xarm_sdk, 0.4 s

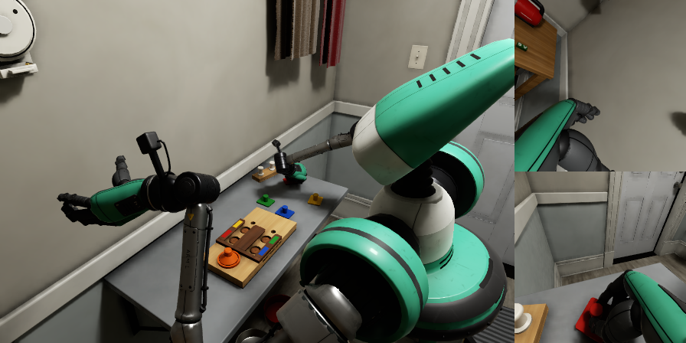R 629 -440 24, 49 -27 -83, -50 -87 0, 5, tips 15 32 124, 16 60 125, 7 44 71, -10 40 63, -21 40 57. L 493 396 456, 99 -14 -4, -12 -93 35, 96, tips 15 12 123, 21 -106 124, 4 -106 125, -13 -107 122, -28 -104 102. Base. Camera -78 595 771, 57 -65 -50, -76 -65 -1
right.set_servo_cartesian([628.8, -440.0, 24.1, -179.8, -33.9, -29.8])
right.set_gripper_position(42)
right.move_thumb(15.1, 32.1, 123.9)
right.move_index(16.0, 60.0, 125.1)
right.move_middle(6.5, 43.7, 70.9)
right.move_ring(-9.6, 39.9, 62.8)
right.move_little(-20.8, 39.5, 56.7)
left.set_servo_cartesian([492.9, 396.1, 455.8, 96.2, -69.5, 76.0])
left.set_gripper_position(850)
left.move_thumb(15.0, 12.0, 123.1)
left.move_index(21.1, -105.6, 124.2)
left.move_middle(4.0, -106.2, 125.3)
left.move_ring(-12.6, -106.9, 121.5)
left.move_little(-28.1, -104.4, 102.2)
base.move(0.0, 0.0, 0.0)

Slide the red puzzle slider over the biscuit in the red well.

right.set_servo_cartesian([628.9, -439.6, 52.5, -179.7, -34.0, -29.9])
right.set_gripper_position(0)
right.move_thumb(16.0, 42.9, 120.7)
right.move_index(17.0, 49.0, 122.1)
right.move_middle(6.6, 43.7, 66.4)
right.move_ring(-9.6, 39.9, 59.3)
right.move_little(-20.7, 39.6, 53.7)
left.set_servo_cartesian([492.7, 396.3, 455.9, 96.0, -69.6, 76.2])
base.move(0.0, 0.1, 0.0)
